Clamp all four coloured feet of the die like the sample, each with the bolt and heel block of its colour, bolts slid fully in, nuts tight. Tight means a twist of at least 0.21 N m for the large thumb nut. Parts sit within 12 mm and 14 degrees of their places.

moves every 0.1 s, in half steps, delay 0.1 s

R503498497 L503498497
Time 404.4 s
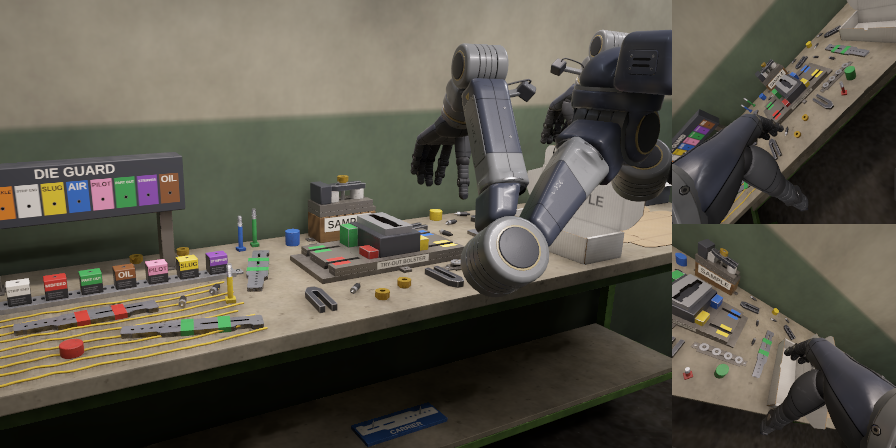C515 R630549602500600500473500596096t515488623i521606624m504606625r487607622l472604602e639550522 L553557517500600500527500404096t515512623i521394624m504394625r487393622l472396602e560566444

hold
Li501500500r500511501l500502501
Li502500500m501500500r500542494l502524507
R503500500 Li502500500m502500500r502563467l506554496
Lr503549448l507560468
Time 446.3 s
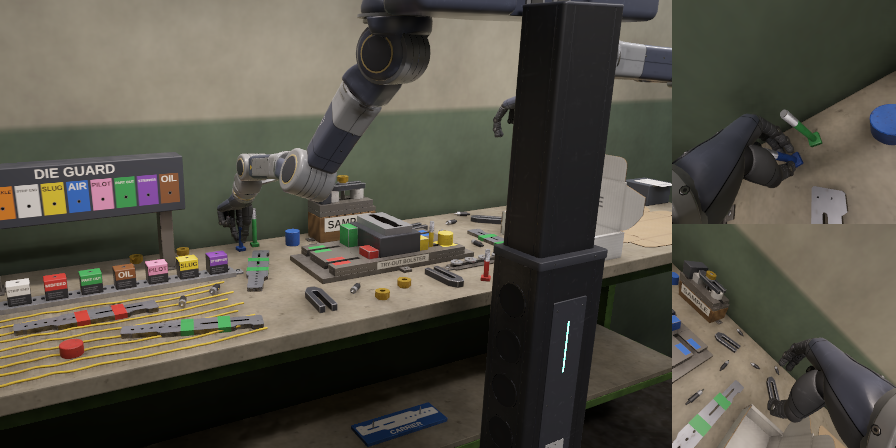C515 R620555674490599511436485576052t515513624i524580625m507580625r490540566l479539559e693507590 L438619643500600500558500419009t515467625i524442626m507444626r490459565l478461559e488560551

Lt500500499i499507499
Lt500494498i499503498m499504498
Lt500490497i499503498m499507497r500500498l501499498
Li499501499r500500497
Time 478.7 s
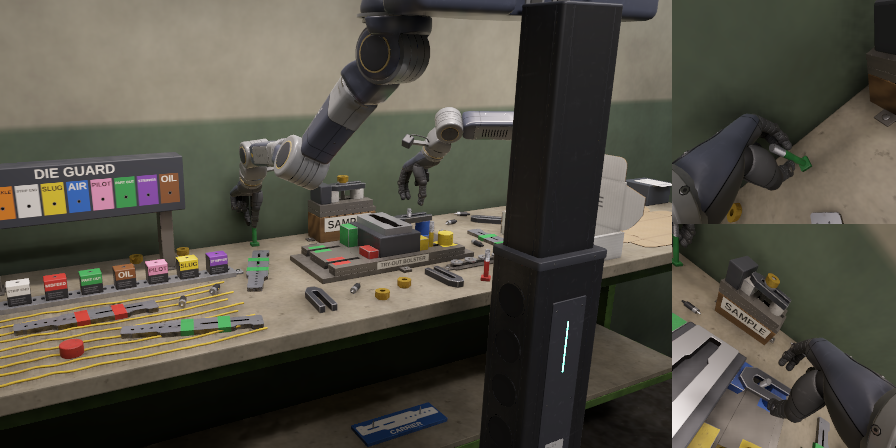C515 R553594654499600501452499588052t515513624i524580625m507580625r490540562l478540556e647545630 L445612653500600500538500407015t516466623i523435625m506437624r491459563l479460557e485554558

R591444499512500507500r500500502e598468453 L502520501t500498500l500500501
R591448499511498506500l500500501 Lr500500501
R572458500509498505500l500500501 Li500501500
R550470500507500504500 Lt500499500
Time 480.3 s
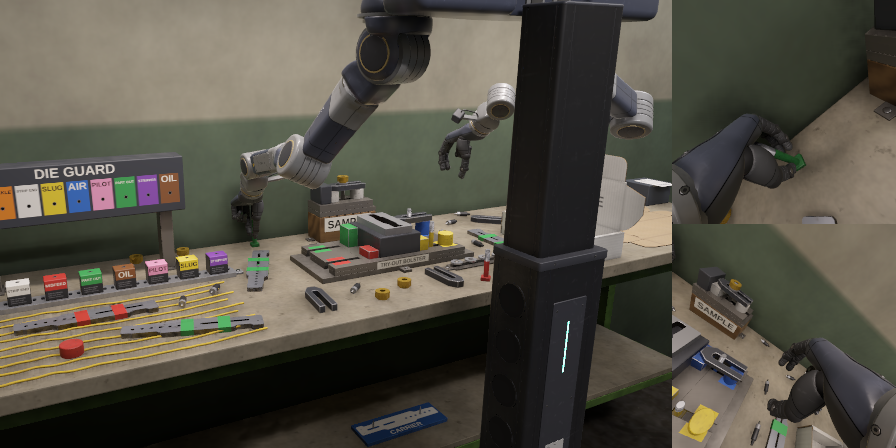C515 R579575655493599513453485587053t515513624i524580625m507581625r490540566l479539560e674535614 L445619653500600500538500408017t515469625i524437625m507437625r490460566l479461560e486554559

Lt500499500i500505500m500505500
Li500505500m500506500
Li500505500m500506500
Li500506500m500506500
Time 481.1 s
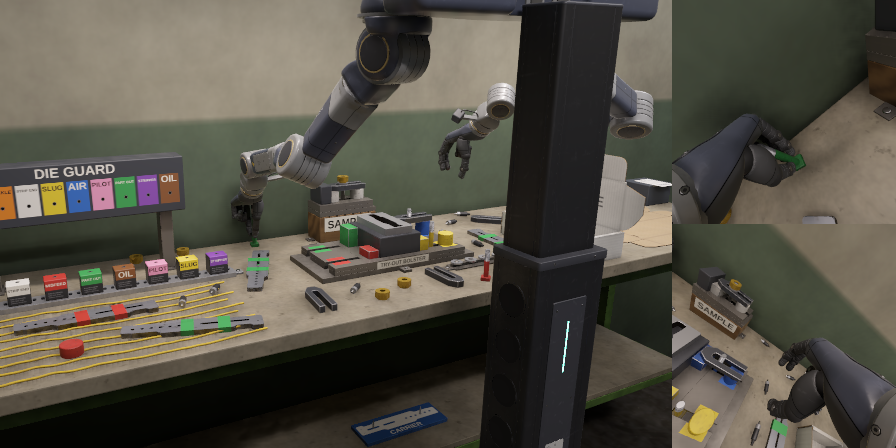C515 R579575655493599513453485587053t515513624i524580625m507581625r490540566l479539560e674535614 L445619653500600500538500408005t514467625i524446626m506448625r490460566l479461559e486554559

L501484498t502488496i498506497r500500497
L502466496i498510497m500504499r500500497l501499497
L508444489i497512496r500500497
L519434476r500500497l500500498
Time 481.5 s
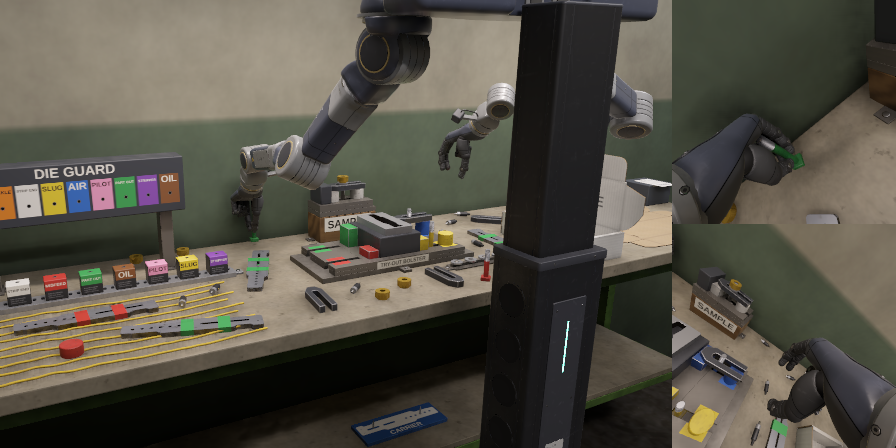C515 R579575655493599513453485587053t515513624i524580625m507581625r490540566l479539560e674535614 L445616653500600500538500408001t515462624i524443626m506450624r490460562l479461556e486554558

L543454450500496500500i497510496m500501499r500500497l500500498
L567482427500494500500e538554425
L577498416500494500500r500499498l500499498
L577498416500494500500
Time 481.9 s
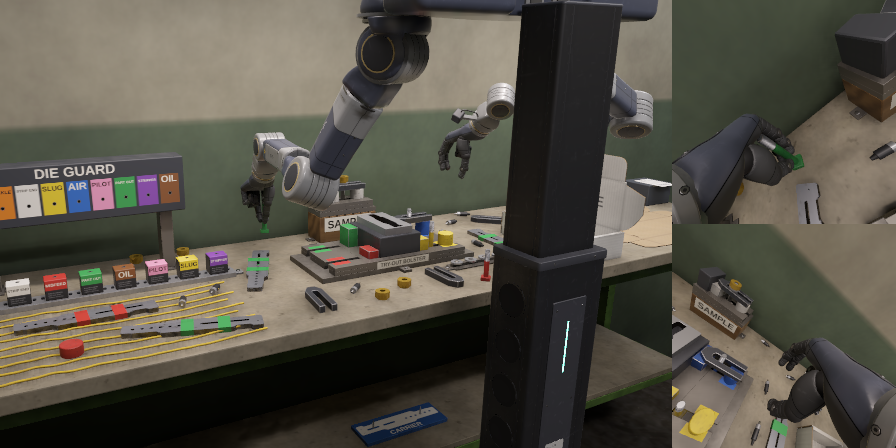C515 R579575655493599513453485587053t515513624i524580625m507581625r490540566l479539560e674535614 L455606642499600500541501409000t515463624i524444626m506451623r491460559l479460553e490563546

L577500416498494499500m500500501r499499498l500499498
L577500416498494499500
L576504418498494499500
L570512424498494499500r500498499l500499499
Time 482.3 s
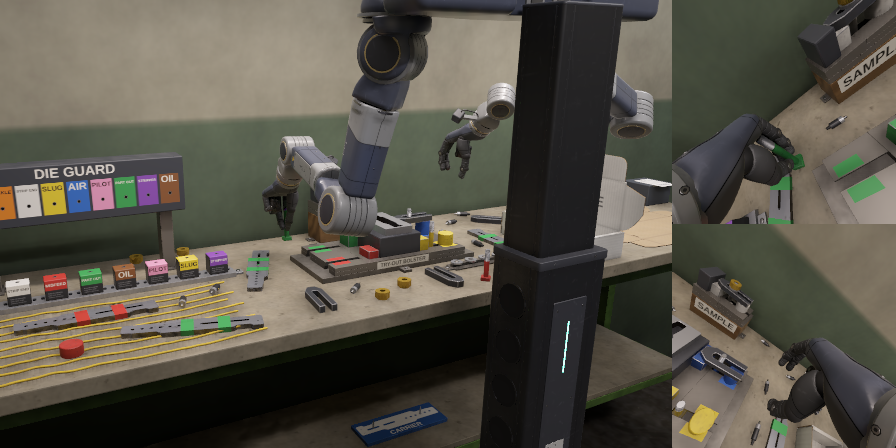C515 R579575655493599513453485587053t515513624i524580625m507581625r490540566l479539560e674535614 L470606626499600501545501411000t515463624i524444626m506451624r490459557l478459551e508573531

L544532451
L517546482
L502534496
hold
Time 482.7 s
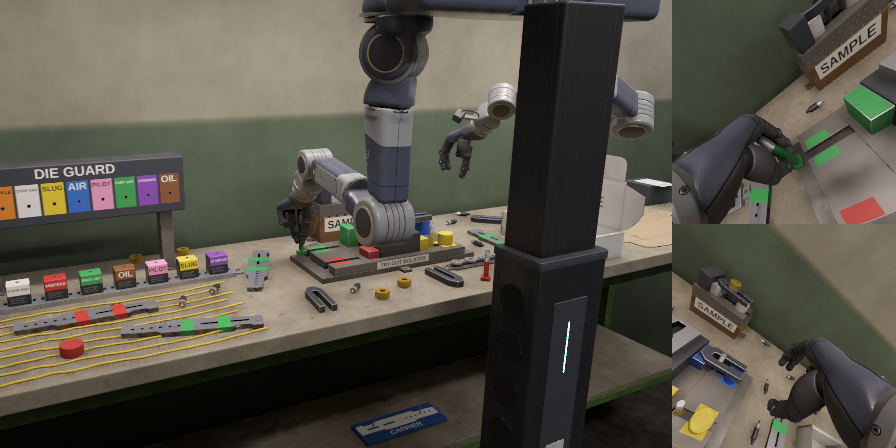C515 R580575655492599513453485587053t515513624i524580625m507581625r490540566l479539560e674535614 L480613616500600500547500412000t515463624i524444626m506451624r490457556l478458550e524576524

hold
hold
L502498496
hold
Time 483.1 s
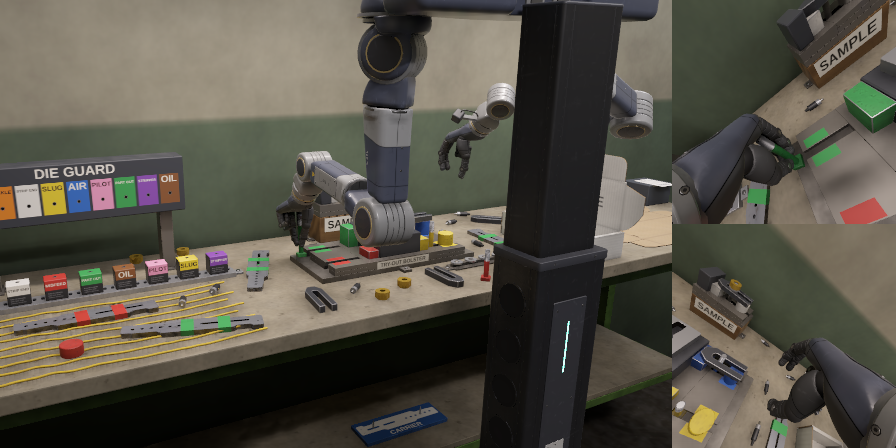C515 R579575655493599513453485587053t515513624i524580625m507581625r490540566l479539560e674535614 L480614616500600500547500412000t515463624i524444626m506451624r490457556l478458550e525576523

L501500498i497511496m500499500
hold
hold
hold
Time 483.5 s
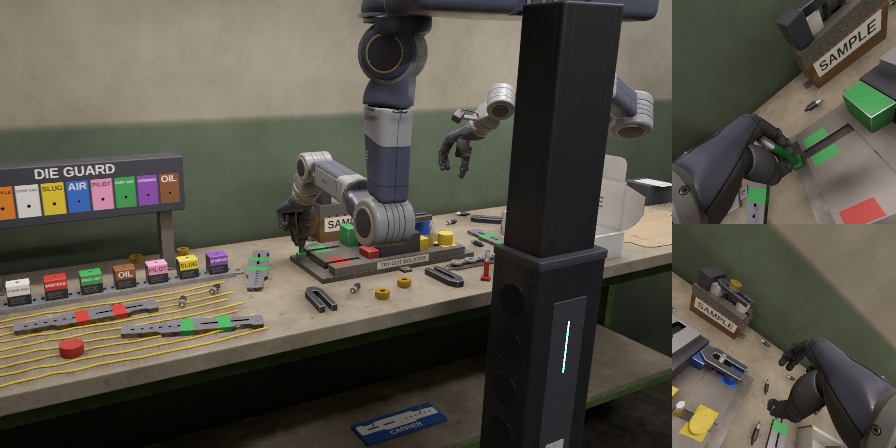C515 R579575655493599513453485587053t515513624i524580625m507581625r490540566l479539560e674535614 L480614616500600500547500412000t514463624i524444626m506451624r490457556l478458550e525576523

L503500495510492503500
L505504491518484505500
L506504489518482505500
L506504492516484504500
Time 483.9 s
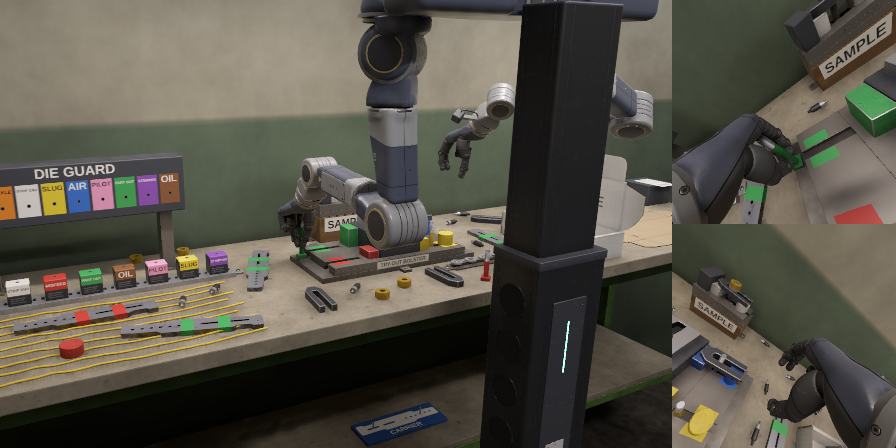C515 R579575655493599513453485587053t515513624i524580625m507581625r490540566l479539560e674535614 L480615615497600507554508416000t514462624i524444626m506451624r490457556l478458550e530575521

L503506495510490503500
L499506497504496502500
L500504500
L504500500
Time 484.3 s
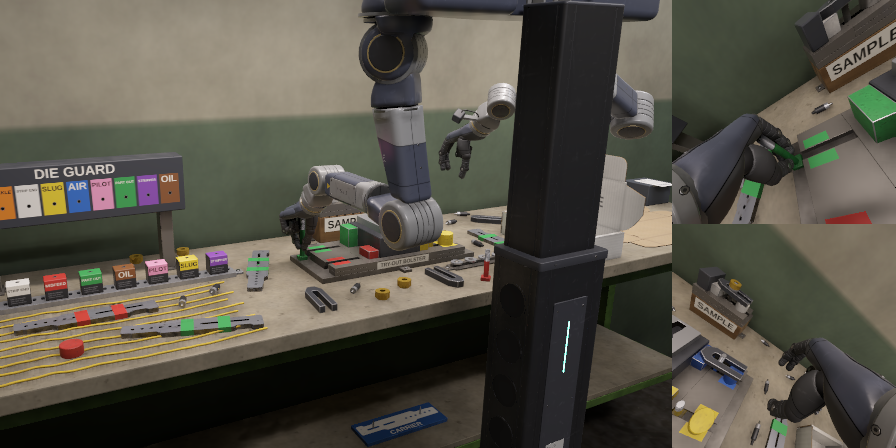C515 R580575655493599513453485587053t515513624i524580625m507581625r490540566l479539560e674535614 L481616615495599513559514420000t514462624i524444626m506451624r490457556l478458550e537575519

L511500501
L514500503
L515500506
L515500506
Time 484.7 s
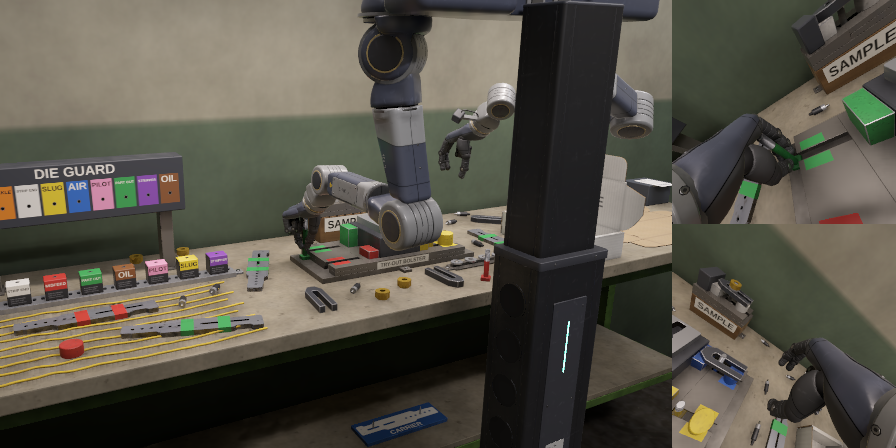C515 R579575655493599513453485587053t515513624i524580625m507581625r490540566l479539560e674535614 L483616616495599513558514420000t514462624i524444626m506451624r490457556l478458550e537575519

L513500505
L512500504
L508500502
hold
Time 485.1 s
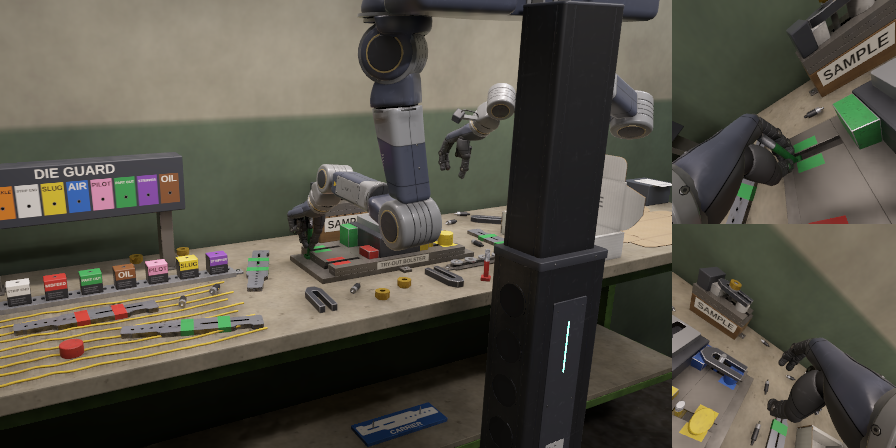C515 R579575655493599513453485587053t515513624i524580625m507581625r490540566l479539560e674535614 L485616617495599513558514420000t514462624i524444626m506451624r490457556l478458550e536575519

hold
L494500494
L485500490
L480500487
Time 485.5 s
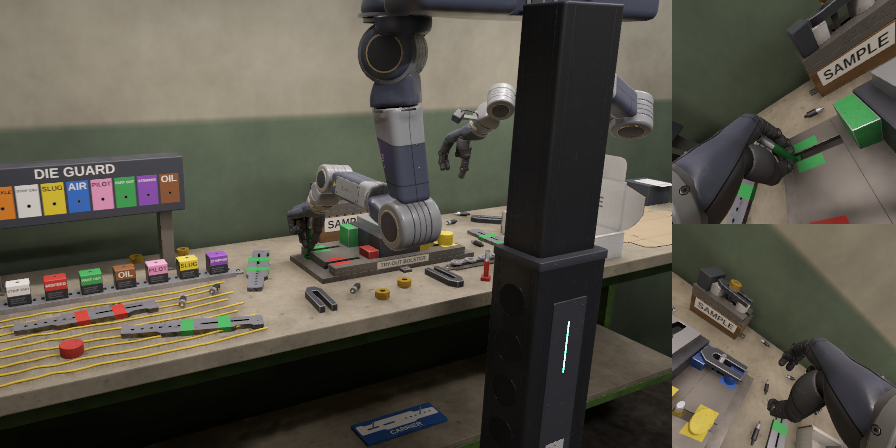C515 R579575655493599513453485587053t515513624i524580625m507581625r490540566l479539560e674535614 L485616617495599513558514420000t514462624i524444626m506451624r490457556l478458550e536575519

L478498486
L482494488
L488490493
L493490496
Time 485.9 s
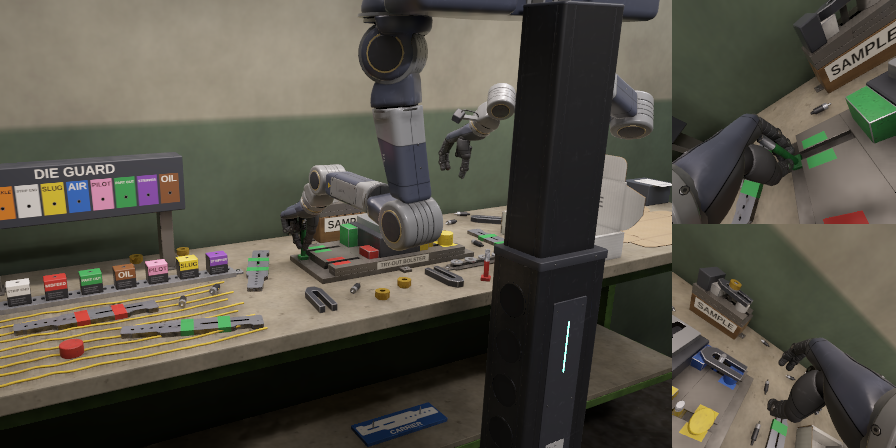C515 R579575655493599513453485587053t515513624i524580625m507581625r490540566l479539560e674535614 L481615615495599513558513420000t514462624i524444626m506450624r490457556l478458550e537575519

hold
hold
hold
L501500498500496500500
L503504499500494500500
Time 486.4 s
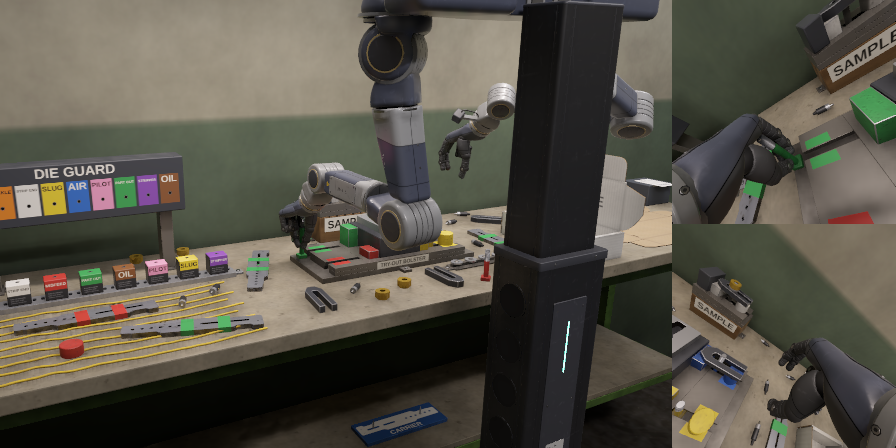C515 R580575655493599513453485587053t515513624i524580625m507581625r490540566l479539560e674535614 L480614615495599513558514420000t514462624i524444626m506450624r490457556l478458550e536575519

L501506498
L501506498500498500500
L501502498
L504500500
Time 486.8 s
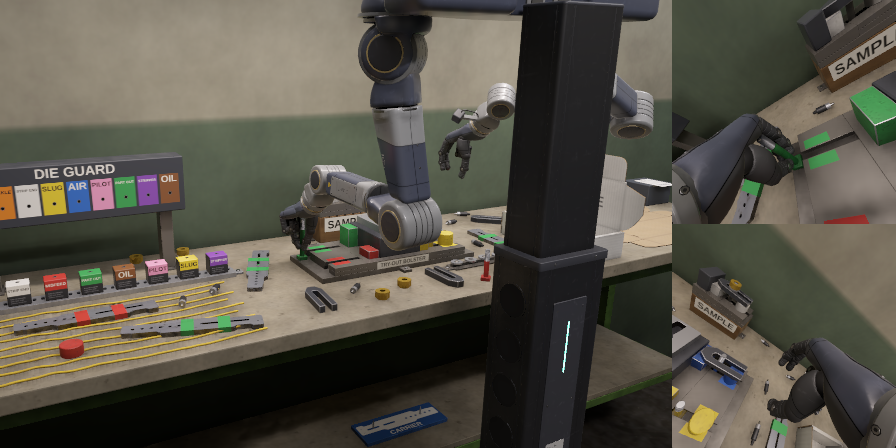C515 R579575655493599513453485587053t515513624i524580625m507581625r490540566l479539560e674535614 L481616615494599513561513422000t514462624i524444626m506450624r490457556l478458550e536575519

L511500501
L514500503
L513500505
L513502505
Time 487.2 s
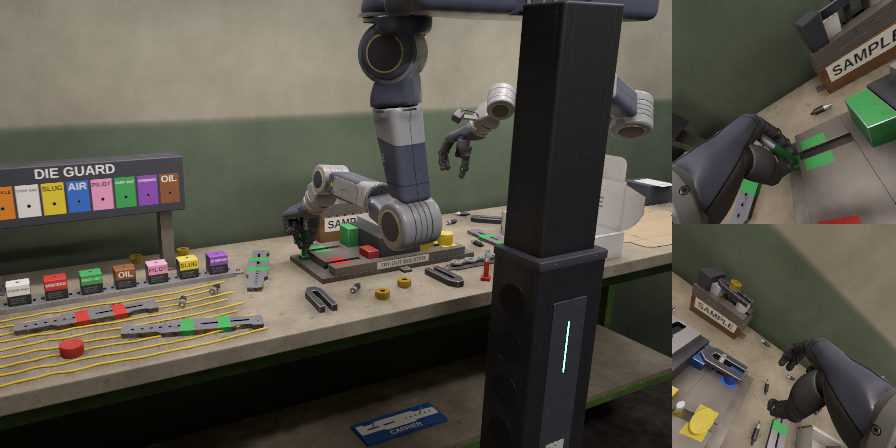C515 R579575655493599513453485587053t515513624i524580625m507581625r490540566l479539560e674535614 L482616616494599513561513422000t514462624i524444626m506450624r490457556l478458550e536575519

L513500505
L513500505
L510500503
hold
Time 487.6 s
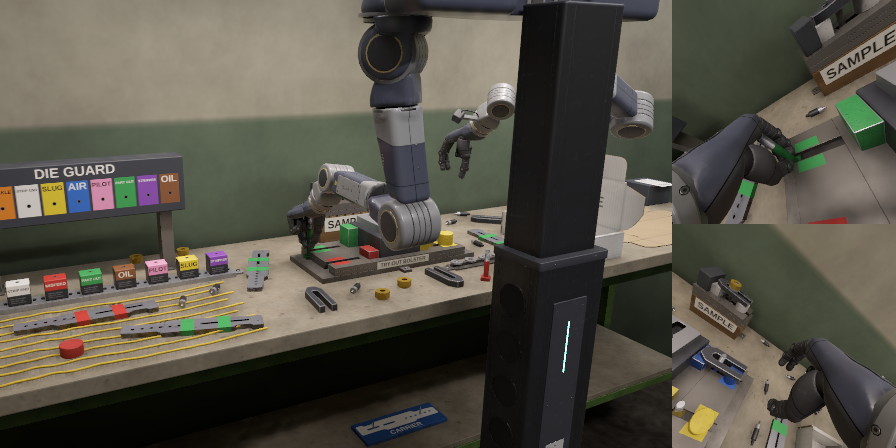C515 R579575655493599513453485587053t515513624i524580625m507581625r490540566l479539560e674535614 L485616617494599512561513422000t514462624i524444626m506451624r490457556l478458550e536575519

hold
hold
L494500494
L485500490
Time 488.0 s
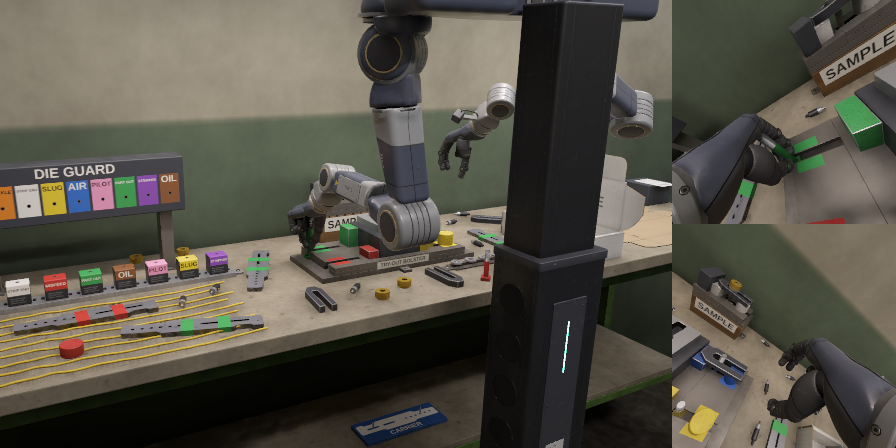C515 R579575655493599513453485587053t515513624i524580625m507581625r490540566l479539560e674535614 L485616617494599512561513422000t514462624i524444626m506451624r490457556l478458550e536575519

L480500487
L480500487
L483494489
L489490492
